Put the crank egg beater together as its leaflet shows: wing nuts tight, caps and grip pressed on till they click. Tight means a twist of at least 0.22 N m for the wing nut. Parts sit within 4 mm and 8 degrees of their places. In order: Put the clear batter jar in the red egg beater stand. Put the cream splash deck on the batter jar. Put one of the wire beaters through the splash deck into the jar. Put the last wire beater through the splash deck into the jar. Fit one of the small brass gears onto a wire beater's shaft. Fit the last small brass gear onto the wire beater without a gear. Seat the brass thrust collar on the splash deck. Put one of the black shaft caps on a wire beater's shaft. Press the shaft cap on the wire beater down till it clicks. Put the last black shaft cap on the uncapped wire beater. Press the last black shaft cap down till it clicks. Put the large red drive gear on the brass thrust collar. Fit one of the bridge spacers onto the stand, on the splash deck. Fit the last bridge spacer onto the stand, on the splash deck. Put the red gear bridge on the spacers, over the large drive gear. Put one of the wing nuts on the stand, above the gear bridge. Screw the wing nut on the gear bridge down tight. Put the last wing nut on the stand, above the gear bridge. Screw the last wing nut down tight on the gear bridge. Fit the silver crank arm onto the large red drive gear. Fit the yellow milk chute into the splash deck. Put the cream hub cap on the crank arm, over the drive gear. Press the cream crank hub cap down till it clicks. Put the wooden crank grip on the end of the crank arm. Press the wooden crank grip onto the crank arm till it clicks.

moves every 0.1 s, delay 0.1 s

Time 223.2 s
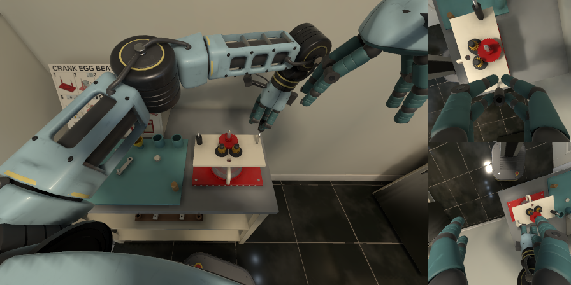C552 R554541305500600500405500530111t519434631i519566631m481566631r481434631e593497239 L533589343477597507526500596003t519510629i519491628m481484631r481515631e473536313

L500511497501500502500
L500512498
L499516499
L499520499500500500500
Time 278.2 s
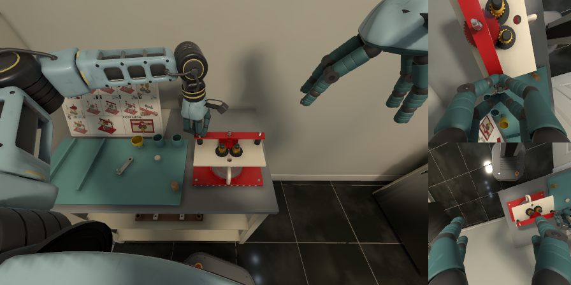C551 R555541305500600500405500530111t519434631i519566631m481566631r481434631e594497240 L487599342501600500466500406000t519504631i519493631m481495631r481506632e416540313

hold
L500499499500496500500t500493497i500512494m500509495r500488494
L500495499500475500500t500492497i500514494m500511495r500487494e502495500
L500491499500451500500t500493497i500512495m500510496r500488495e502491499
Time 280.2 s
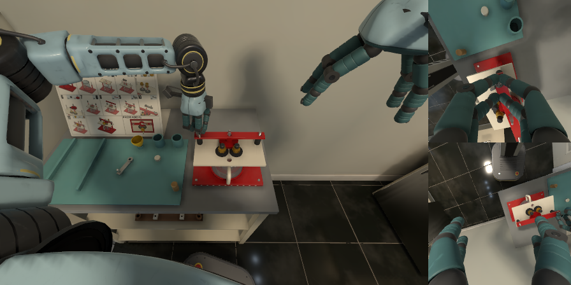C551 R555540305500600500405500530111t519434631i519566631m481566631r481434631e593497240 L487596342501600500522500598000t519505631i519493631m481493631r481506631e416533312

L500508499500548500500i500505498
L500505499501564500500
L500502499501568500500r500496498
L500501499501569500500t500496498i500508497m500506497r500493497
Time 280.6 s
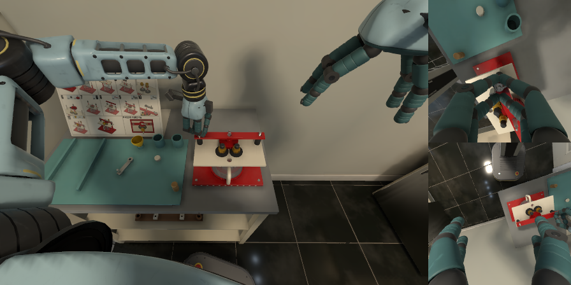C552 R555541305500600500405500530111t519434631i519566631m481566631r481434631e594497240 L487599342501600499538500592000t519505631i519493631m481494631r481506631e417534312

L500501499501570500500t500492496i500514493m500512494r500486493e500504501
L499501499501570499500t500489495i500517491m500515492r500483491
L499500499501570499500
L499500499501570499500i500517492m500515493
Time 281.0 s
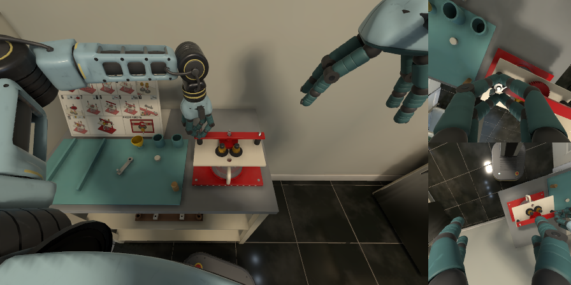C551 R555541305500600500405500530111t519434631i519566631m481566631r481434631e593497240 L487599342501600500594499533000t519505630i519494631m481495630r481506631e416536313

L499500500501570500500
L499500500501570500500r500483492e501503501
L500500500501569500500m500515493
L500500500500566500500t499489495i500518491
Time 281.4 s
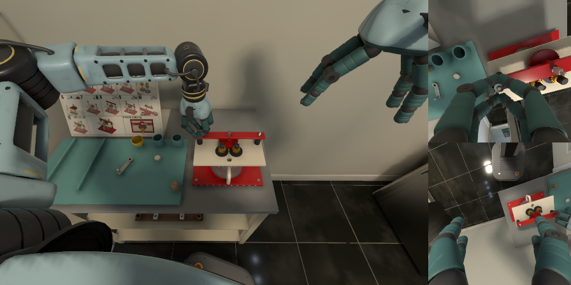C551 R555541305500600500405500530111t519434631i519566631m481566631r481434631e593497240 L487599342501600500592499460000t519504630i519494631m481495630r481506631e416537313

L500500500500549500500
hold
hold
hold
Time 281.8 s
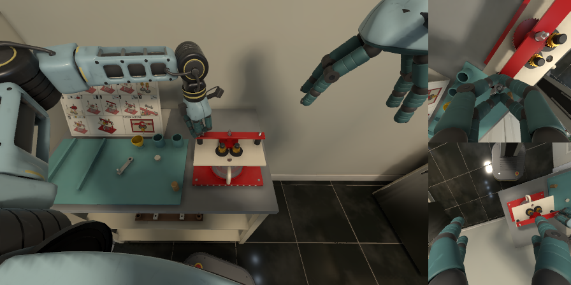C551 R555540305500600500405500530111t519434631i519566631m481566631r481434631e594497240 L487599342501600500555500416000t519504630i519493631m481496630r481506631e416538313

hold
hold
L500500500500523499500
L500500500500546499500
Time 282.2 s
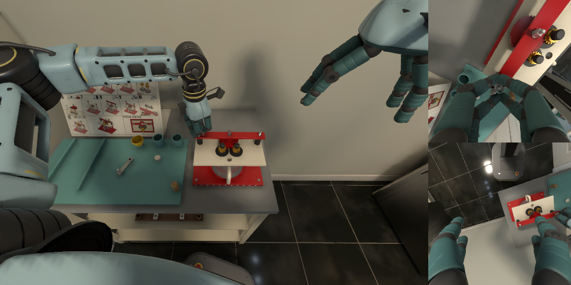C551 R555540305500600500405500530111t519434631i519566631m481566631r481434631e594497240 L487599342501600500552499414000t519504630i519493631m481496630r481506631e416538313

L500500500501564499500e499503500
L500500500501568500500
L500500500501553500500
hold
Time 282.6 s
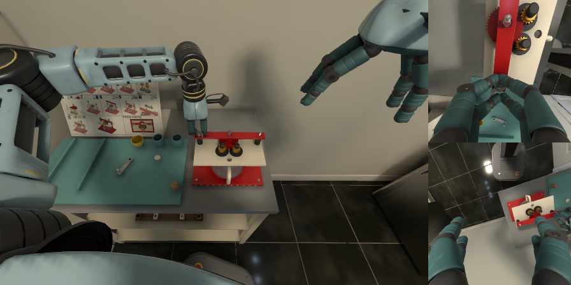C551 R555540305500600500405500530111t519434631i519566631m481566631r481434631e594497240 L487599342501600500509500400000t519504630i519493631m481496630r481507632e416539313

L501501500500515500500
hold
hold
hold
